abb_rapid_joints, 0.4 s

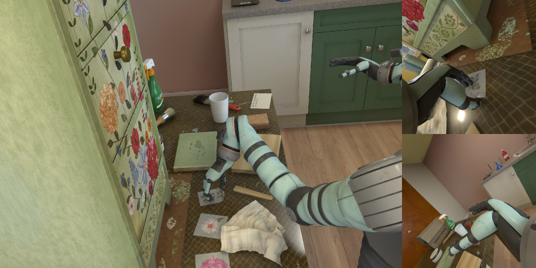R joints 21 34 -2 139 35 -65 130, 513 -178 1033, 59 80 -9, 81 -59 -3, 81, tips 13 -10 103, 18 89 104, 3 90 105. L joints 52 -3 12 72 15 -151 152, 565 263 773, -1 3 -100, 17 -99 -3, 37, tips 13 -14 105, 17 -61 105, 3 -67 105. Torso joints 186. Camera -106 667 1517, 72 -41 -56, -56 -82 -12
T_ROB_R: MoveAbsJ [20.8,33.9,-2.4,139.4,34.5,-65.2,129.8], vmax, fine, tool0;
T_ROB_R: g_MoveTo 80.6;
T_ROB_R: Set_thumb [12.6,-10.3,103.3];
T_ROB_R: Set_index [17.8,89.0,104.3];
T_ROB_R: Set_middle [3.4,89.6,105.3];
T_ROB_L: MoveAbsJ [52.3,-3.0,11.6,71.7,15.3,-151.5,151.7], vmax, fine, tool0;
T_ROB_L: g_MoveTo 37.2;
T_ROB_L: Set_thumb [13.5,-14.4,104.5];
T_ROB_L: Set_index [17.1,-61.5,104.8];
T_ROB_L: Set_middle [3.3,-67.0,104.6];
Set_torso [186.1];

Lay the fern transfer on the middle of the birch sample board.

T_ROB_R: MoveAbsJ [20.6,33.9,-2.3,139.5,34.5,-65.1,129.8], vmax, fine, tool0;
T_ROB_L: MoveAbsJ [52.7,-2.0,9.0,70.8,21.4,-155.5,157.2], vmax, fine, tool0;
T_ROB_L: g_MoveTo 24.4;
T_ROB_L: Set_thumb [12.6,-19.2,104.9];
T_ROB_L: Set_index [18.1,-59.3,105.5];
T_ROB_L: Set_middle [3.3,-61.1,105.7];
